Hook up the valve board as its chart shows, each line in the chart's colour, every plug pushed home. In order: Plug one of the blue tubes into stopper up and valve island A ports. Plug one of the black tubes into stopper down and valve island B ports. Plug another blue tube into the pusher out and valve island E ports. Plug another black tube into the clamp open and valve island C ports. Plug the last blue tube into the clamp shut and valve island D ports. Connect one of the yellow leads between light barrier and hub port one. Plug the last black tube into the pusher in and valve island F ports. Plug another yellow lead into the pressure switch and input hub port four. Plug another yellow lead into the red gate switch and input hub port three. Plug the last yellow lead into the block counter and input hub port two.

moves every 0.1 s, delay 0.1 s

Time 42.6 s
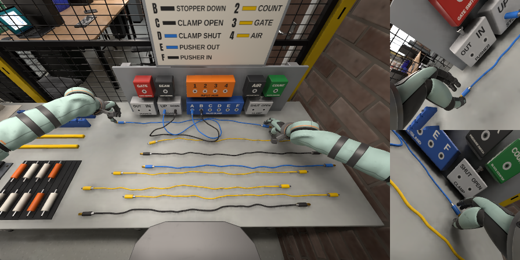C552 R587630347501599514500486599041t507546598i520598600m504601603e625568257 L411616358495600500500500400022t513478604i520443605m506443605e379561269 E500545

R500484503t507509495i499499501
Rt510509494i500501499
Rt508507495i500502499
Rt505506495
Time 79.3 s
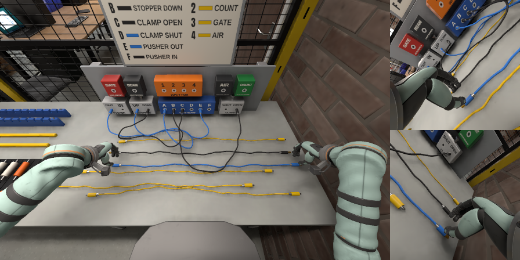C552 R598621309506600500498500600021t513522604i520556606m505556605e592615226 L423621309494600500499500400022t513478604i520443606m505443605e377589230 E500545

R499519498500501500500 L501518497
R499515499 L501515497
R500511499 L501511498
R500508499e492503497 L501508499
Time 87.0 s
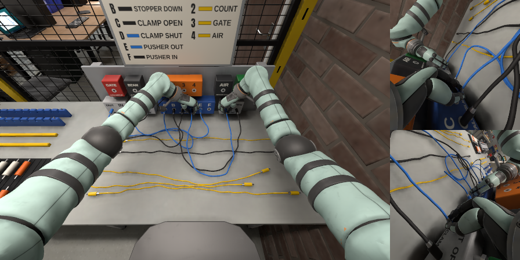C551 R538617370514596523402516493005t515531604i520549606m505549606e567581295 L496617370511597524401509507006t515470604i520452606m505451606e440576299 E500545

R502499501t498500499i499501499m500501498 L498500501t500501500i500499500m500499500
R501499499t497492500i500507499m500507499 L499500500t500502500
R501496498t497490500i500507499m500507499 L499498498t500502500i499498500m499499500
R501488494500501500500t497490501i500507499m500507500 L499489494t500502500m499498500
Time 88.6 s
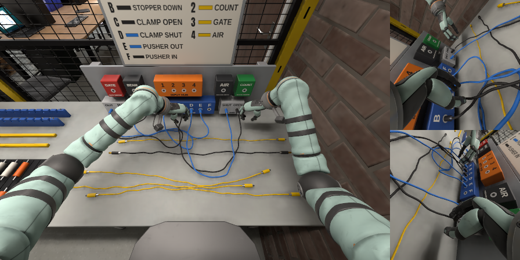C552 R559610351516598514412507546023t513522604i520557605m505557605e585599274 L484610349501598520414511451022t513478605i520443605m506443605e411588283 E500545

R528501493500517502500e509506487 L485501486498483499500
R528501493500517502500 L484501486498482499500
R528500494500517502500 L484500486497482499500
R527500494500517502500 L485500487497483500500
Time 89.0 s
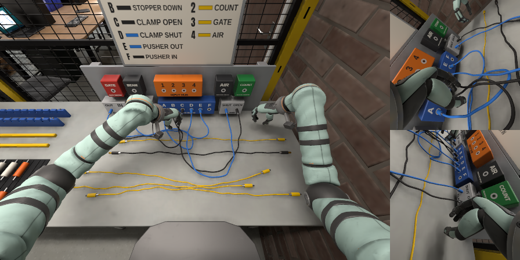C552 R571611348514598510427504568023t513522604i520557605m505557605e589602267 L477611343498599516430510429022t513478605i520443605m506443605e406591277 E500545

R527499494500517502500 L485500487498483500500
R527499494499517502500 L485500487498483499500
R526499494500517502500e503503492 L485499487497483499500
R525499494500517503500e501504492 L486500487497482499500
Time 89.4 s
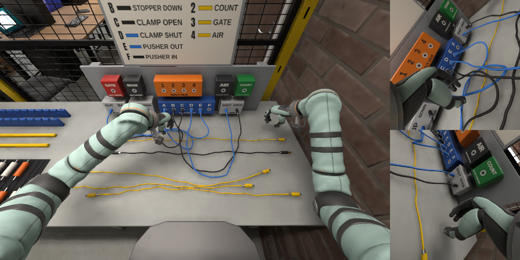C552 R584612346513599505447502585023t513522604i520557605m505557605e593603262 L470612337495599512452508413022t513478605i520443605m506443605e403594272 E500545

R524500493500516503500e503503493 L487500487498482500500
R523500493500516502500e503503493 L487500487498483500500
R522500493500517502500 L487500487497483499500
R521500492500517502500 L488501487497483499500
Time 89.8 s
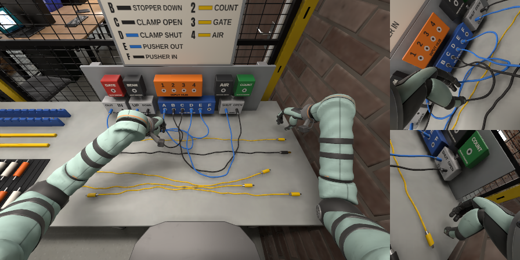C552 R595612343509600503470500595023t513522604i520557605m505557605e594605258 L464612332494600507477505403022t513478605i520443605m506443605e403597269 E500545

R520501492500517502500 L489502488497483500500
R518505493499516502500 L490506488497483500500
R515508493499514502500 L492508489498486500500
R508505495500508501500 L495505493499492500500
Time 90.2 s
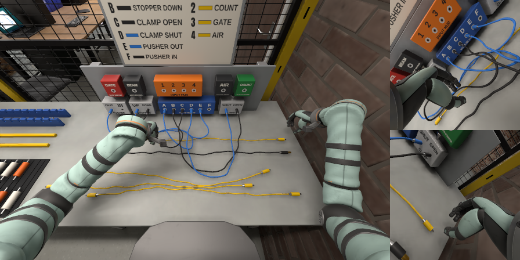C552 R604614340506600500495500600023t513522604i520557605m505557605e595606255 L459614327495600501504501400022t513478605i520443605m506443605e406602265 E500545

R502501498
hold
R499498499500500499500
hold
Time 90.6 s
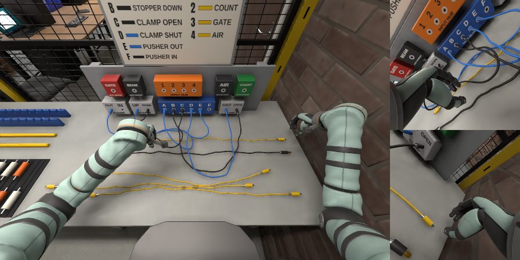C552 R606616339504600500503500600023t513522604i520557605m505557605e595607253 L458616325495600500511500401022t513478605i520443605m506443605e407603263 E500545

L500499499 B500501500
B500508500
B501522500
B501536500
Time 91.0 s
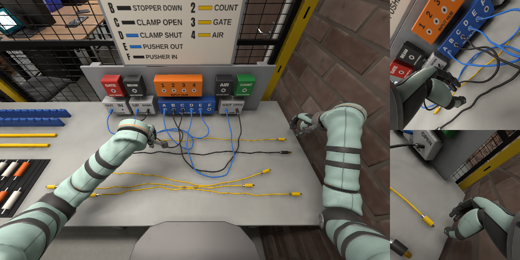C552 R605616339505600500503500600023t513522604i520557605m505557605e593607253 L457615325494600500511500401022t513478605i520443605m506443605e405603264 E500545

B501547501
B501554501
B501556501
B501553500
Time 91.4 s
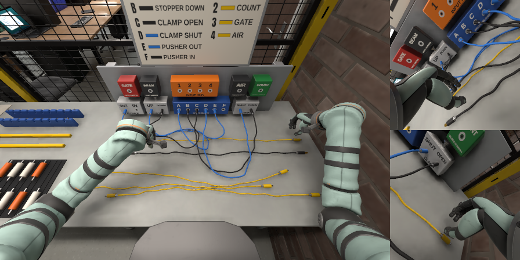C552 R605615339505600500503500600023t513522604i520557605m505557605e594607254 L457616325495600500511500401022t513478605i520443605m506443605e406603263 E500545

B501545500
B501533501
B500518501
hold
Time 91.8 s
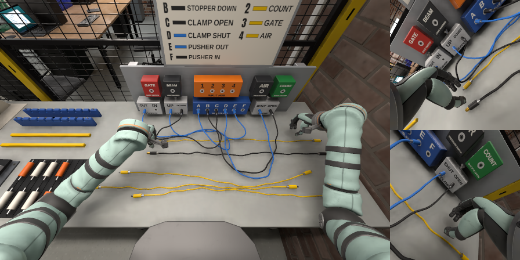C552 R607615339506600500503500600023t513522604i520557605m505557605e597607253 L459616325496600500511500401022t513478605i520443605m506443605e409603264 E500545

hold
R503500499
hold
hold
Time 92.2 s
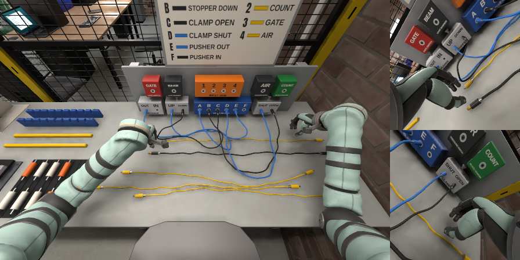C552 R606616339505600500503500600023t513522604i520557605m505557605e594607253 L458615325495600500511500401022t513478605i520443605m506443605e406603264 E500545

hold
hold
hold
R509499499
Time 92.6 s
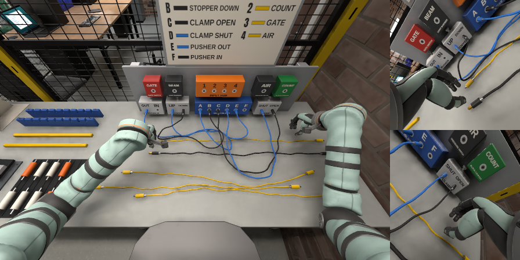C552 R606615339505600500503500600023t513522604i520557605m505557605e595607253 L458616325495600500511500401022t513478605i520443605m506443605e407603263 E500545

R518498499
R525498499 L500498499
R531498498 L501498499
R537498498
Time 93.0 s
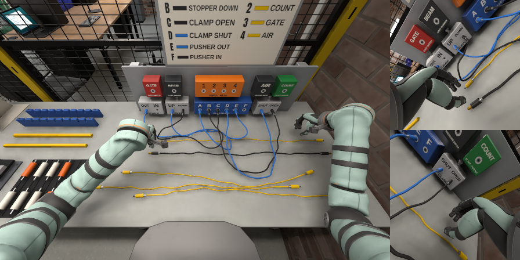C552 R613616339505600500503500600023t513522604i520557605m505557605e598605253 L458616325495600500511500401022t513478605i520443605m506443605e407603264 E500545

R540498499 L501499500
R538499499 L501499500
R533499498
R525498498e506492505 L500498499
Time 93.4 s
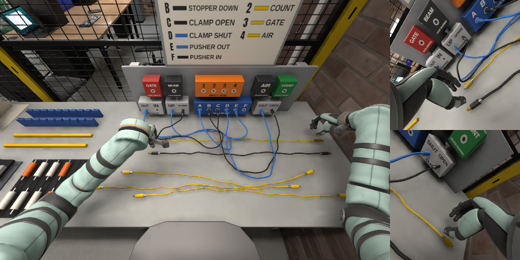C552 R630616339504600499502501600023t513522604i520557605m505557605e605600254 L459616325495600500511500401022t513478605i520443605m506443605e407603264 E500545

R518497499 L500498499
R510497499
hold
hold
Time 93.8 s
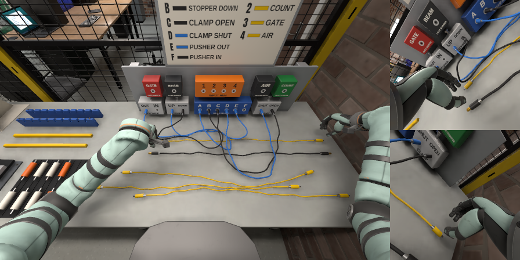C552 R639616339505600500502500600023t513522604i520557605m505557605e607597255 L459616325495600500511500401022t513478605i520443605m506443605e408603264 E500545

hold
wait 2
R498498499
hold
R498498498
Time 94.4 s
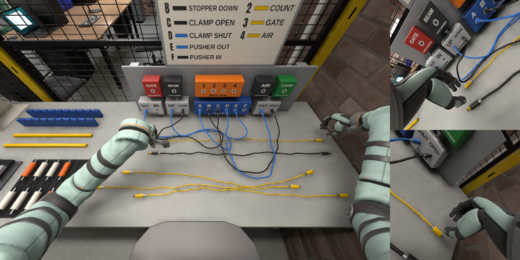C552 R638616339505600500503500600023t513522604i520557605m505557605e607597255 L459616325495600500511500401022t513478605i520443605m506443605e408603264 E500545

hold
R499498499
R499500499 L499500499
R498507498 L503507500
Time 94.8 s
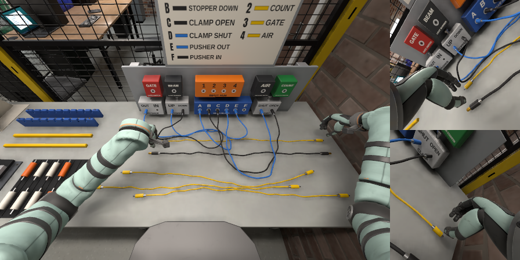C552 R638616338505600500503500600023t513522604i520557605m505557605e607597255 L459616325495600500511500401022t513478605i520443605m506443605e408603264 E500545

R497514497 L508514502500499500500
R497518496 L509518506
R497520497 L509519510500499500500
R498518498 L505514514500499500500
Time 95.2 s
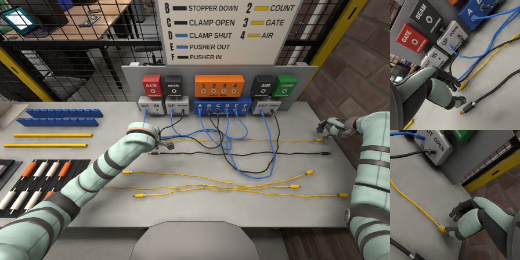C552 R637622338505600500503500600023t513522604i520557605m505557605e606600253 L462622327495600499511500401022t513478605i520443605m506443605e409604264 E500545

R499514498 L501509516500499500500
R498510498 L499505516
R498507499 L498502513
R499503499 L498503505
